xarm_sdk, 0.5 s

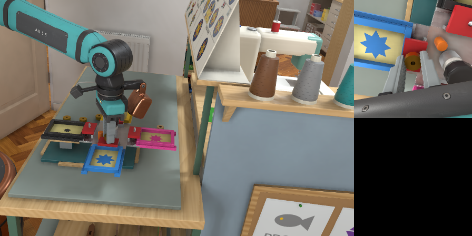R 676 -478 109, 0 0 -100, -25 97 0, 23. Camera 641 -1324 620, 22 86 -46, 97 -19 11
arm.set_servo_cartesian([676.0, -477.6, 108.8, 179.9, -0.1, -165.5])
arm.set_gripper_position(180)

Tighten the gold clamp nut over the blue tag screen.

arm.set_servo_cartesian([676.0, -477.4, 109.0, 179.9, -0.2, -240.0])
arm.set_gripper_position(0)
